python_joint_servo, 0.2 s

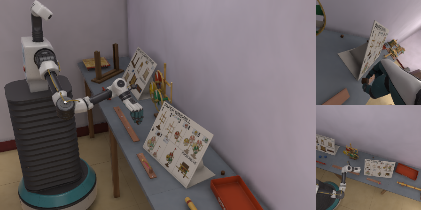R joints 5 62 106 18 -90 71, 425 -587 917, -2 -16 -99, 47 -87 13, 5, tips 15 33 124, 15 61 125, 6 45 63, -10 43 56, -22 42 51. Torso joints 294. Base. Camera -164 -2173 1917, 36 81 -47, 91 -41 1
arm.servo_j([0.083, 1.081, 1.856, 0.320, -1.573, 1.245])
arm.gripper.move(0.005)
arm.move_thumb(0.015, 0.033, 0.124)
arm.move_index(0.015, 0.061, 0.125)
arm.move_middle(0.006, 0.045, 0.063)
arm.move_ring(-0.010, 0.043, 0.056)
arm.move_little(-0.022, 0.042, 0.051)
torso.move(0.294)
base.move(0.000, 0.000, 0.000)

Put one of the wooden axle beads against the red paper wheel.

arm.servo_j([0.143, 1.044, 1.928, 0.313, -1.602, 1.418])
arm.gripper.move(0.000)
arm.move_thumb(0.016, 0.045, 0.120)
arm.move_index(0.017, 0.050, 0.121)
arm.move_ring(-0.010, 0.044, 0.056)
arm.move_little(-0.021, 0.041, 0.051)
